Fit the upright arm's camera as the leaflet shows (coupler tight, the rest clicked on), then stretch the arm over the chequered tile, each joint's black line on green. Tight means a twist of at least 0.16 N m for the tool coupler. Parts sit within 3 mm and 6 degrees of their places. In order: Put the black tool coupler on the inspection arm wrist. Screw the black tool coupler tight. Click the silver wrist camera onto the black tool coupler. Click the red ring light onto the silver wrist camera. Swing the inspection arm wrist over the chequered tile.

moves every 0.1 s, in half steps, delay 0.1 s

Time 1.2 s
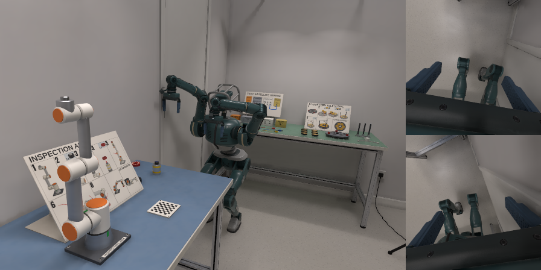C515 R448572686500600500414500551110e501548729 L521603651499600500414499551110e596560656

hold
R500498500 L500498500
R500492500e500492500 L500492500e500494500
R500486500e500484500 L500486500e500484500
R500478500e502478501 L500478500e500478500
R500472500e500472500 L500472500e500472500
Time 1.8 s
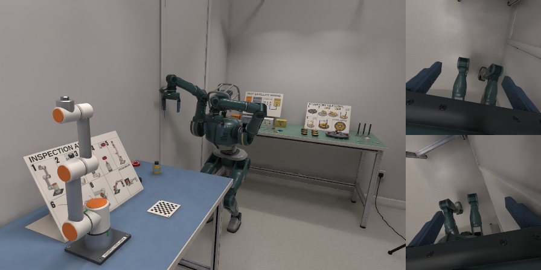C515 R448571686500600500414500551110e501546729 L521601651499600500414499551110e596558656

R500466500e500464500 L500466500e500464500
R500460500e500460500 L500460500e500458500
R500452500e498458499 L500452500e500456500
R500446500e494456499 L500446500e499456502
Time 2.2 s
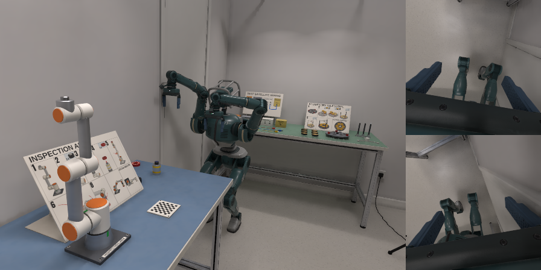C515 R448564686500600500414500551110e501539729 L521594651499600500414499551110e596551656

R500450500e496456500 L500450500e499456502
R500458500e500458500 L500458500e500458500
R500458500e500458500 L500458500e500458500
R500456500e500458500 L500456500e500458500
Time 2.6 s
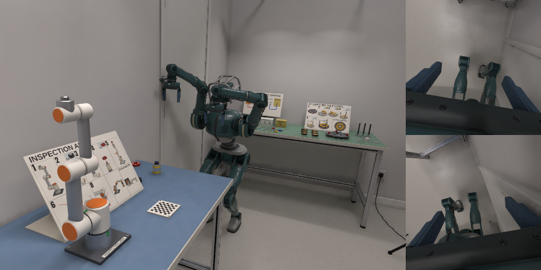C515 R448553686500600500414500551110e500530729 L521583651499600500414499551110e596542656

R500460500e500458500 L500460500e500458500
R500460500e500458500 L500460500e500458500
R500458500e500458500 L500458500e500458500
R500458500e500458500 L500458500e500458500
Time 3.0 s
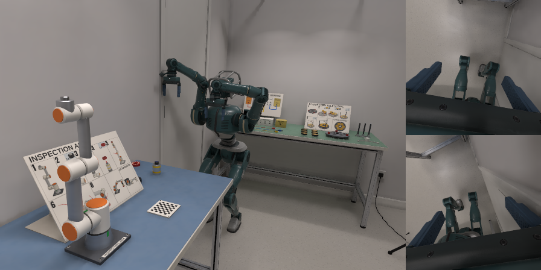C515 R448544686501600500414500551110e500521729 L521575651499600500414499551110e596533656

R500460500e502458501 L500460500e500458500
R500458500e500458500 L500458500e500458500
R500458500e500458500 L500458500e500458500
R500460500e500458500 L500460500e500458500
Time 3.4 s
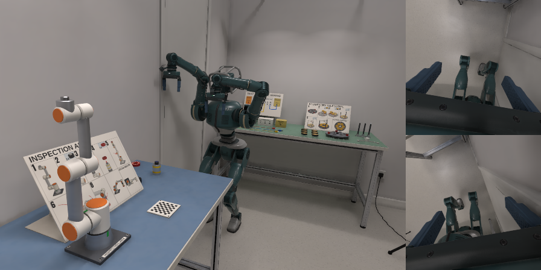C515 R448535686500600500414500551110e500512729 L521565651499600500414499551110e596524656

R500460500e502458501 L500460500e500458500
R500456500e500458500 L500456500e500458500
R500456500e500458500 L500456500e500458500
R500458500e500458500 L500458500e500458500
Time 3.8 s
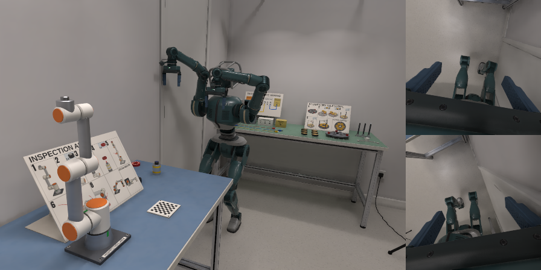C515 R448526686500600500414500551110e500503729 L521556651499600500414499551110e596515656

R500460500e502458501 L500460500e500458500
R500458500e500458500 L500458500e500458500
R500458500e500458500 L500458500e500458500
R500460500e500458500 L500460500e500458500
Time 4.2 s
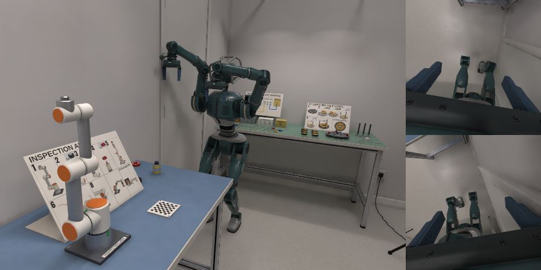C515 R448517686500600500414500551110e500494729 L521548651499600500414499551110e596506656

R500458500e500458500 L500458500e500458500
R500456500e500458500 L500456500e500458500
R500458500e500458500 L500458500e500458500
R500460500e500458500 L500460500e500460500
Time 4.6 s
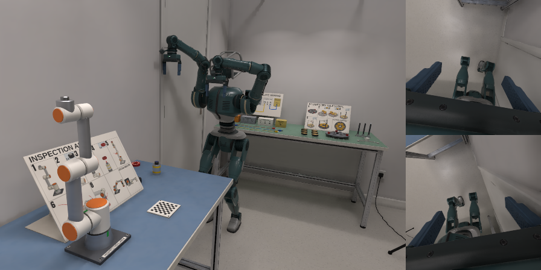C515 R448508686500600500414500551110e500486729 L521539651499600500414499551110e596497656

R500460500e500458500 L500460500e500460500
R500460500e501458498 L500460500e500460500
R500458500e500458500 L500458500e500458500
R500458500e500458500 L500458500e500458500
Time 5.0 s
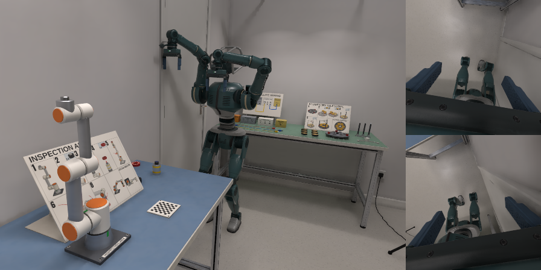C515 R448500686501600500414500551110e500477729 L521530651499600500414499551110e596488656

R500458500e500458500 L500458500e500458500
R500458500e501458498 L500460500e500458500
R500458500e501458498 L500460500e500458500
R500460500e500458500 L500458500e500458500
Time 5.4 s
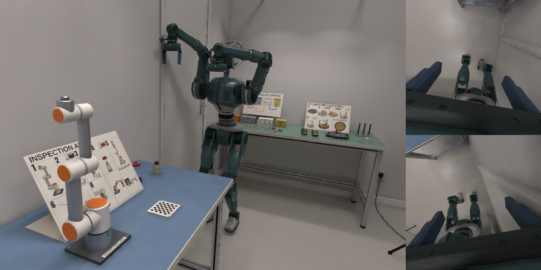C515 R448491686500600500414500551110e500468729 L521521651499600500414499551110e596479656

R500464500e502458501 L500462500e501460498
R500468500e506458501 L500468500e501460498
R500474500e507466499 L500476500e501466498
R500482500e503478499 L500482500e501478498
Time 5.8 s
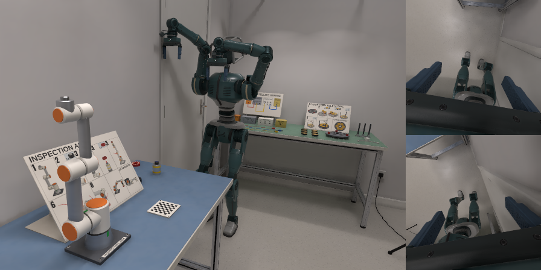C515 R448483686501600500414500551110e501459729 L521513651499600500414499551110e596471656

R500490500e500490500 L500490500e500490500
hold
hold
L530498500
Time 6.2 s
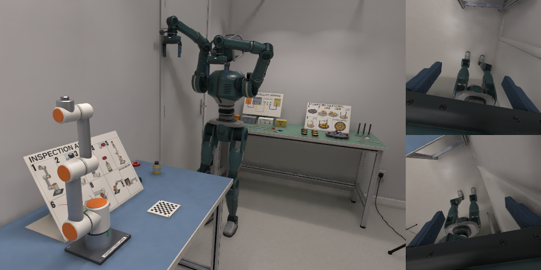C515 R448481686500600500414500551110e501456729 L521511651499600500414499551110e596468656

R500498500 L561498501
L587498501
L593498502e586518508
L578500502
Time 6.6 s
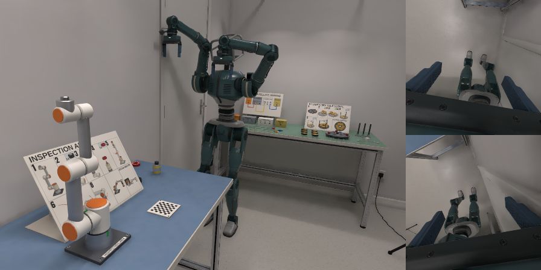C515 R448481686501600500414500551110e501456729 L532511651499600500414499551110e606470655

L556500503
L530500502
hold
hold
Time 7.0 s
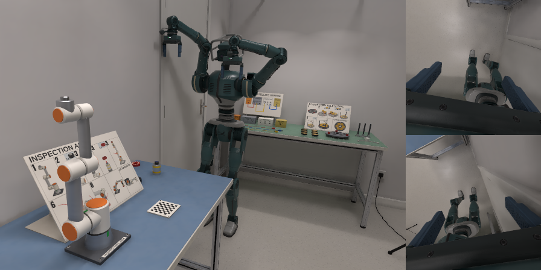C515 R448481686501600500414500551110e501456729 L544511651499600500414499551110e618474657

hold
hold
hold
B501501500
B502503500
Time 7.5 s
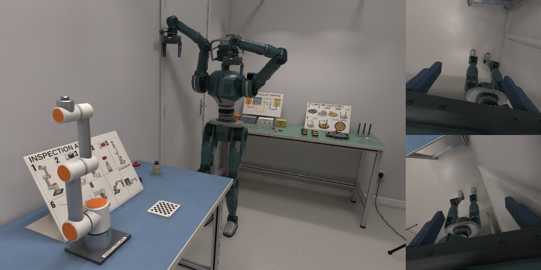C515 R448481686500600500414500551110e501456729 L545511651499600500414499551110e618473657

B503505500
B505507500
B506509500
B508511500
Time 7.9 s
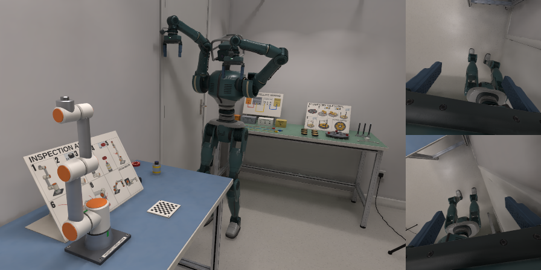C515 R449480683500600500414500551110e502456727 L546511649499600500414499551110e619473655

B509513500
B510515500
B511517500
B513519500
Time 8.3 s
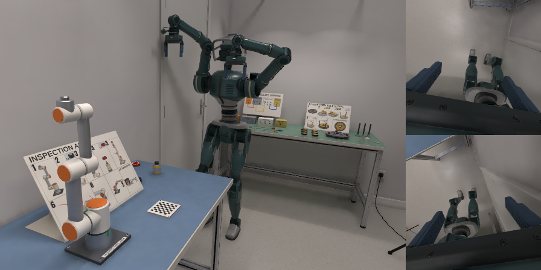C515 R452481677500600500414500551110e505456721 L549511643499600500414499551110e622473649

B514521500
B515523500
B516524500
B518526500
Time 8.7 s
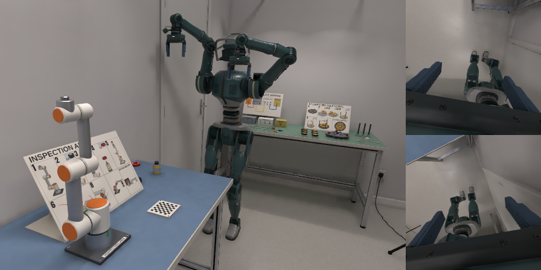C515 R457481667501600500414500551110e509456712 L553511633499600500414499551110e626473640

B519528500
B520529500
B521530500
B522532500
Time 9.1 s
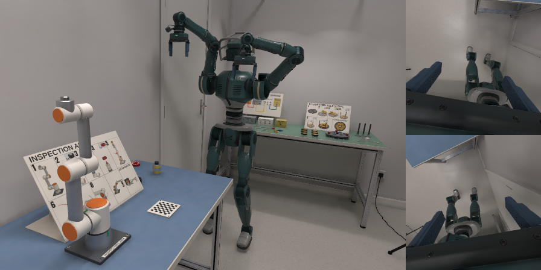C515 R463480654500600500414500551110e515456699 L559511620499600500414499551110e632473627

B522534499
B523534499
B524535500
B525537500
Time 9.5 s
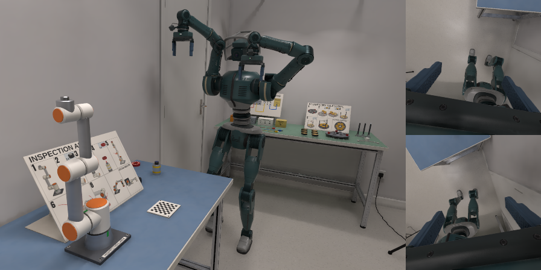C515 R470480639500600500414500551110e522456684 L567511604499600500414499551110e639473611

B526538500
B526539500
B527539500
B527540500
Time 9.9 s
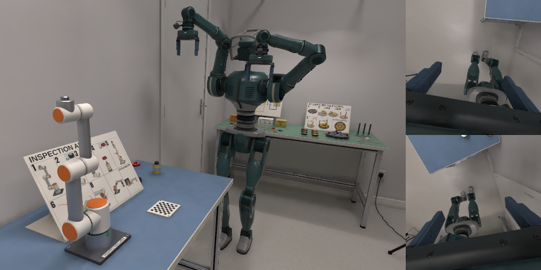C515 R478481621500600500414500551110e531456667 L575511586499600500414499551110e647473594

B527540500
B528541500
B528542500
B528542500
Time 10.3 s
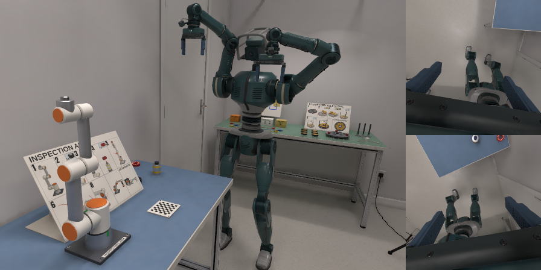C515 R487480602500600500414500551110e539456648 L584511568499600500414499551110e656473575

B528542500
B529542500
B529542500
B528542500
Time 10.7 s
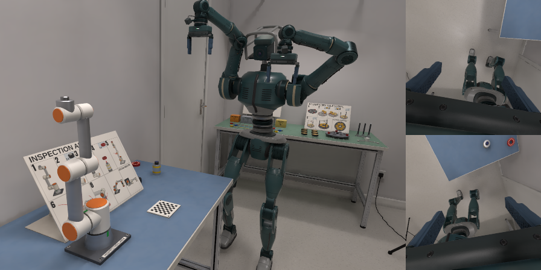C515 R496480583500600500414500551110e548456628 L593511548499600500414499551110e665473556

B528541499
B528541499
B528541500
B527540500
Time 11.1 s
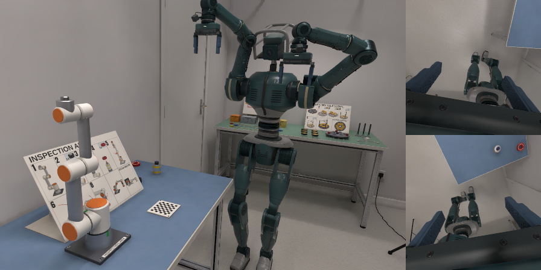C515 R505480564500600500414500551110e557456609 L602511529499600500414499551110e674473536

B527539500
B526539500
B526538500
B525537500
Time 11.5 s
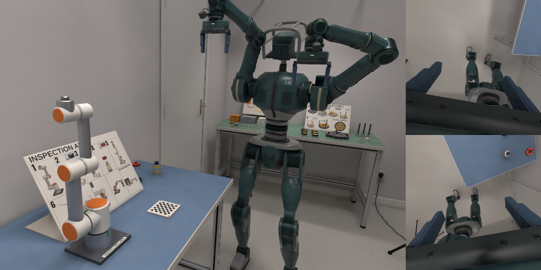C515 R514481545501600500414500551110e566456591 L610511511499600500414499551110e683473518

B524536500
B523535500
B523534500
B522532500
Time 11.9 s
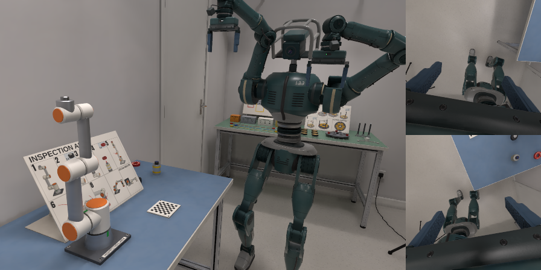C515 R522480529500600500414500551110e574456574 L618511494499600500414499551110e691473501

B521531500
B520529500
B519528500
B518526500
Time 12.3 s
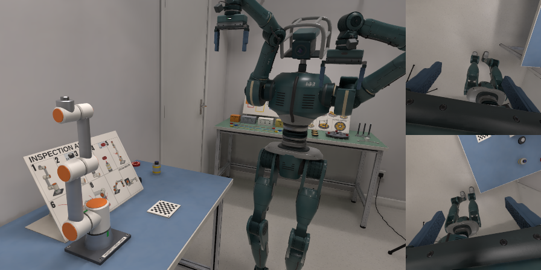C515 R528480514500600500414500551110e581456559 L624511480499600500414499551110e697473487

B517525500
B516523500
B514521500
B513519500
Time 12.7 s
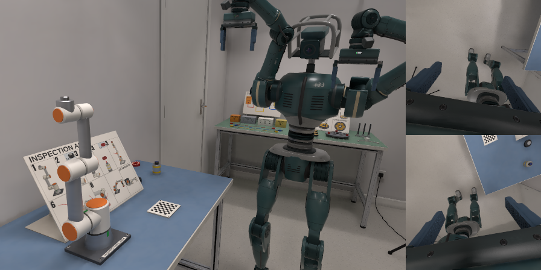C515 R533480503500600500414500551110e586456548 L630511468499600500414499551110e703473475

B512518500
B511516499
B509514499
B508512500
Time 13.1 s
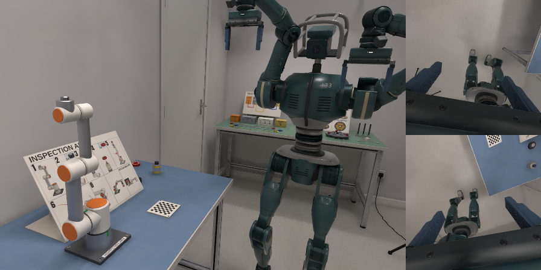C515 R537480495500600500414500551110e590456539 L633511460499600500414499551110e707473467

B506509501
B505507500
B504505500
B503504500
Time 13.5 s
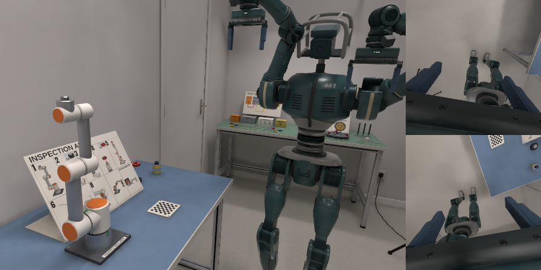C515 R539480491500600500414500551110e592456535 L635511456499600500414499551110e709473462

hold
hold
hold
hold
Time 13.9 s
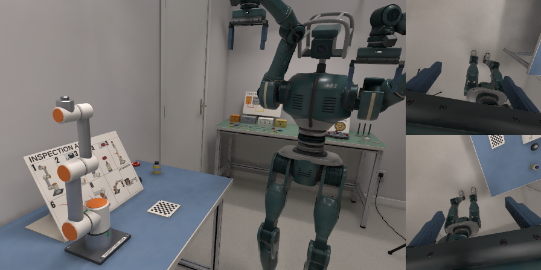C515 R539480490500600500414500551110e592456534 L636511456499600500414499551110e709473461

hold
hold
B502501497
B509502489
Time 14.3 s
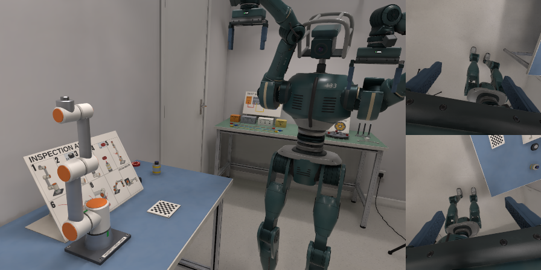C515 R539480490500600500414500551110e592456534 L635511456499600500414499551110e709473461

B519504477
B529506464
B538508452
B546509442
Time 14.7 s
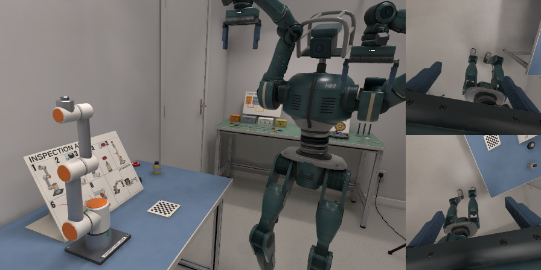C515 R531480490500600500418500558110e589456530 L625511448499600500418499558110e701473450

B553510434
B557511428
B561511424
B563511421
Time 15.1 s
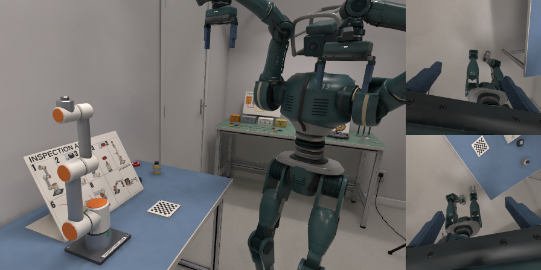C515 R512480491500600500431500573110e577456520 L595511431499600500431499573110e672473420

B563511421
B561511423
B558510427
B554510433
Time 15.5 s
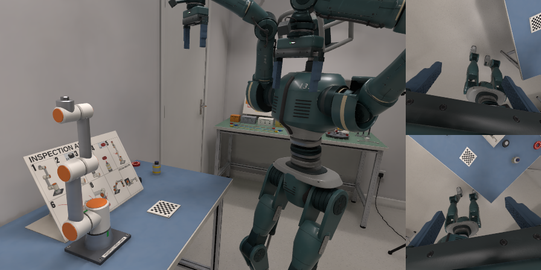C515 R489481498501600500450500587110e559456510 L557511420500600501450499587110e629473392

B548509440
B540508450
B531506461
B521505473
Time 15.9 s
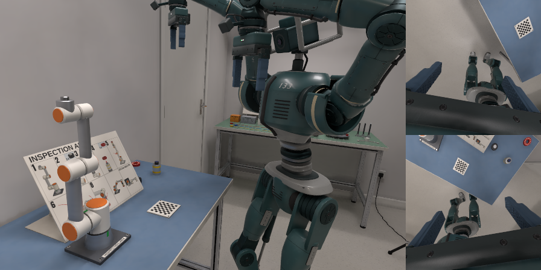C515 R474481505501600500465500594110e545456506 L527511418500600501465499594110e592473377

B511503485
hold
hold
hold
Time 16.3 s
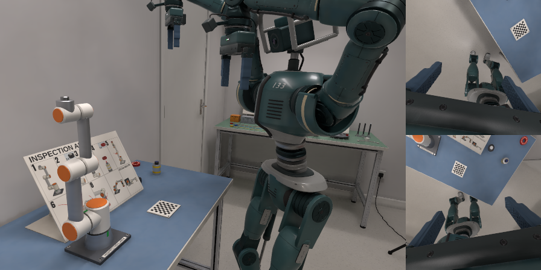C515 R471481508501600500469500595110e540456506 L521511418500600501469499595110e580473374

hold
hold
hold
hold
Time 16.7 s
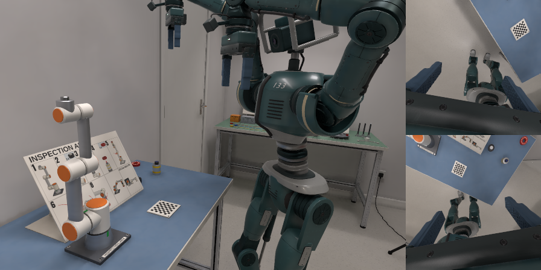C515 R472481508501600500469500595110e540456506 L522511418500600501469499595110e581473374

R481522513499496502500
R459548528498494504495
R444568538496492505500
R438576542496490505492e463514499
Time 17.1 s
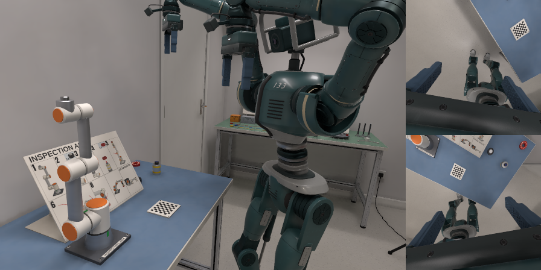C515 R466487511499600499466501594110e538457506 L522511418500600501469499595110e581473374

R439582545498490505500e459518499
R439586543497490507489e454524495
R442590542497488507500
R444592543497488507497
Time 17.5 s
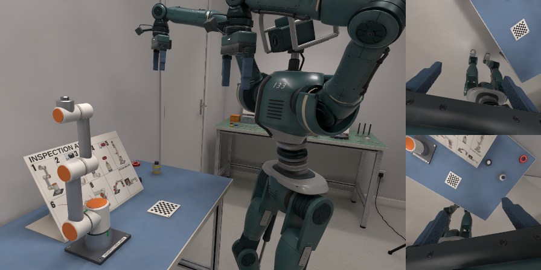C515 R453505521495600496459502591099e530460506 L522511418500600501469499595110e581473374

R447594540497490507500
R451596537495490507497
R456598535495488507500
R459600534497488507496
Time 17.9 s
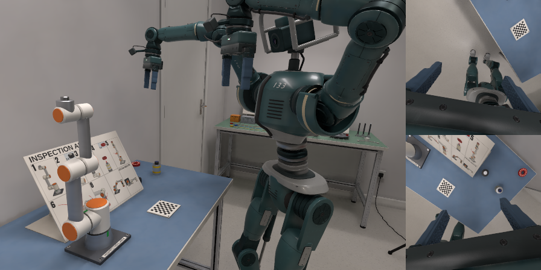C515 R442525529491599492451503587093e520465508 L522511418499600501469499595110e581473374

R467604531497490507500
R472606529497490507497
R478608525497488507500e457540509
R481610522495488507497e456548505
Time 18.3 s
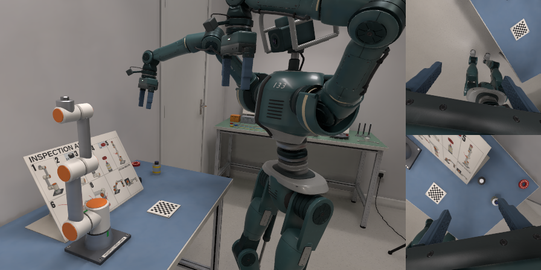C515 R436547536487598488444503583086e510471512 L522511418499600501469499595110e581473374

R487610518495490507500e458552501
R493612516497490507497e461554500
R497612516497490507500e461562498
R500612515497490507497e461570498
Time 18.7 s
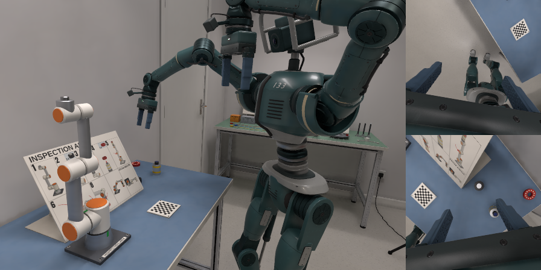C515 R433571540484597484438502578080e501482513 L522511418499600501469499595110e581473374

R499612513497490507500e463582495
R496612509495490507500e465594495
R493614506495490507500e470598500
R492612503497490507495e477594503
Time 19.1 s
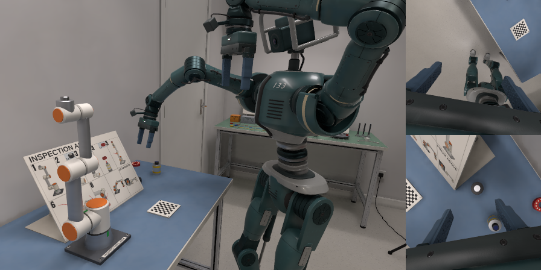C515 R433595542481596480432502573077e493499512 L522511418499600501469499595110e581473374

R489610495497490507500e483598503
R485604489497490507500e489598504
R484584486498492505500e496590505
R486560487498494504500e501568503
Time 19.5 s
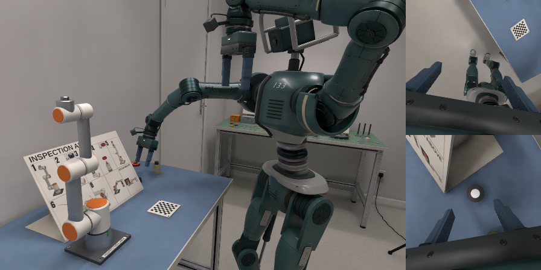C515 R430618541478595476427500568072e489520513 L522511418500600501469499595110e581473374

R493530490e503538499
R499510497499500502497
R499498497499500502497
hold
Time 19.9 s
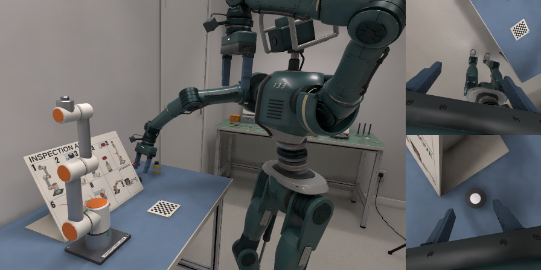C515 R429623540477594475425500566069e489530513 L522511418500600501469499595110e581473374

R500500500
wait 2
R493518497
R485538494500500500497
R485548494
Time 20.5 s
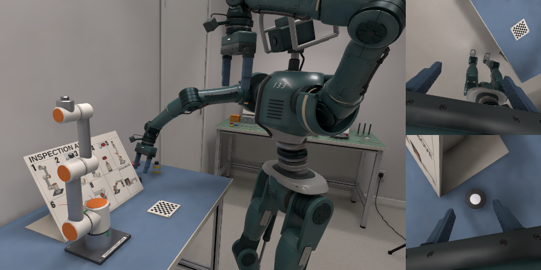C515 R428624540477594475425500566069e489531514 L522511418500600501469499595110e581473374

R487548494500500500496
R492542494
R493534495
R497518497
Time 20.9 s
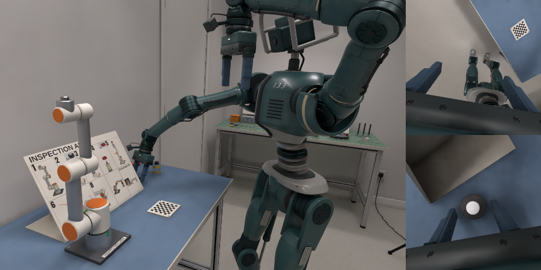C515 R426634538478594475425500566062e489539518 L522511418500600501469499595110e581473374

hold
R500500500
R500500500500500500470
hold
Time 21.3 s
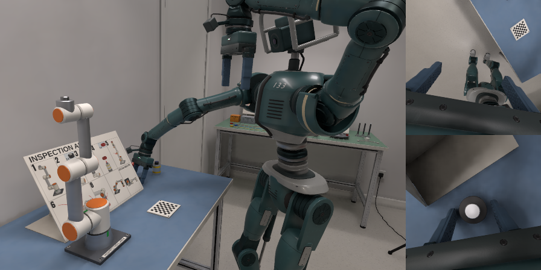C515 R426637538477594475425500566062e489541519 L522511418500600501469499595110e581473374

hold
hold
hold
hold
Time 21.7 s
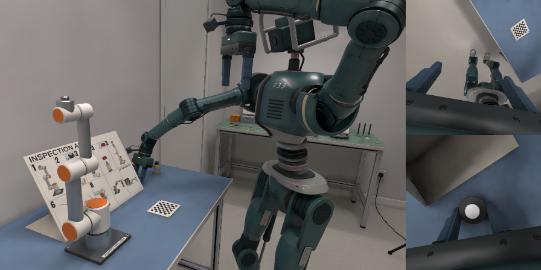C515 R426637538477594475425500566044e489541519 L522511418500600501469499595110e581473374

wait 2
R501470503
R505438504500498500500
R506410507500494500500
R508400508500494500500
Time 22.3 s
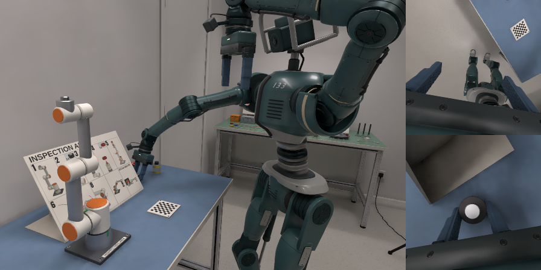C515 R426631538477594475425500566044e489537516 L521511419500600501469499595110e581473374

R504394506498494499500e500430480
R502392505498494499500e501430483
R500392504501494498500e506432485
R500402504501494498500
